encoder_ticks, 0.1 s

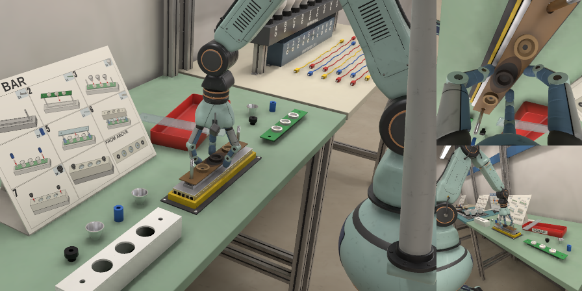R joints -6 17 120 -2 34 8, 391 41 54, 1 0 -100, 100 -1 1, 55, tips 0 -37 147, 30 19 146, -30 18 146. Torso joints 255. Base. Camera -145 1024 647, 42 -79 -45, -87 -49 5
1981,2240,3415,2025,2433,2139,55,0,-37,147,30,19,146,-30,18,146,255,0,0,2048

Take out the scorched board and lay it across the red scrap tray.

1980,2213,3407,2027,2469,2138,41,0,-28,144,26,12,145,-27,12,145,256,0,0,2048
